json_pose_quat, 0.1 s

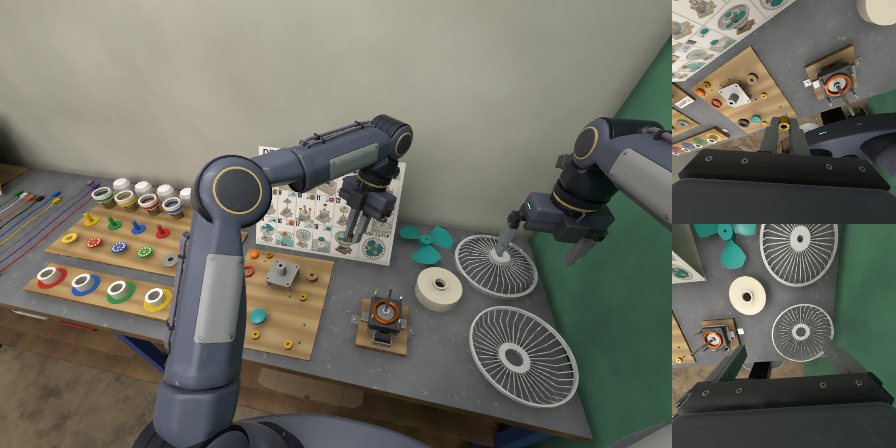R 465 -281 284, 0 0 -100, -1 -100 0, 110. L 496 64 226, -32 22 -92, -55 -83 0, 14. Base. Camera 53 15 711, 69 14 -71, 19 -98 0
{"right": {"position": [0.465, -0.281, 0.284], "rotation": [0.000, -1.000, 0.004, 0.000], "gripper": 0.110}, "left": {"position": [0.496, 0.064, 0.226], "rotation": [0.058, -0.939, 0.282, 0.187], "gripper": 0.014}, "base": [0.000, 0.000, 0.000]}

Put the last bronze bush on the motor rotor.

{"right": {"rotation": [0.000, -1.000, 0.004, -0.001]}, "left": {"position": [0.470, 0.033, 0.228], "rotation": [0.041, -0.960, 0.203, 0.191], "gripper": 0.000}}
